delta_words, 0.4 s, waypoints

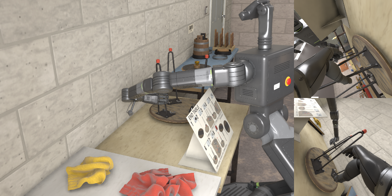R 424 620 1803, -70 71 1, -64 -62 -46, 86, tips 15 -4 124, 21 97 126, 4 97 125, -12 97 122, -27 94 107. L 47 674 1660, 48 29 82, -85 -4 52, 86, tips 15 4 124, 21 -97 125, 4 -97 125, -12 -97 121, -27 -94 107. Base. Camera 818, -2 37 93, 100 4 0

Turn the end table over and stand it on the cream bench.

R right 34 down 28 near 47 tipaway 27 ccw 4 tipleft 9 open 1t500500500i500500500m500500500r500500500l499503498 L right 1 up 1 close 1t500500500i500500500m500500500r500500500l499497498 B500500500
